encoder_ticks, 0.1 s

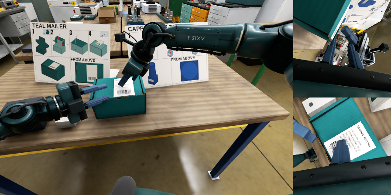R joints 104 25 -100 86 -68 54 -18, 533 21 130, 16 54 -83, 96 -27 1, 0. L joints 74 65 -89 123 -37 -1 37, 473 80 137, 52 -84 -12, 26 2 97, 30. Torso joints 270. Base. Camera 113 -12 407, 75 -11 -65, -14 -99 0
3230,2329,916,3025,1279,2666,1847,0,2892,2784,1037,3448,1631,2038,2469,30,270,0,0,2048

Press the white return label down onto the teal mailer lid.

3235,2352,902,3091,1253,2640,1892,0,2891,2783,1038,3447,1631,2038,2469,30,270,0,0,2048
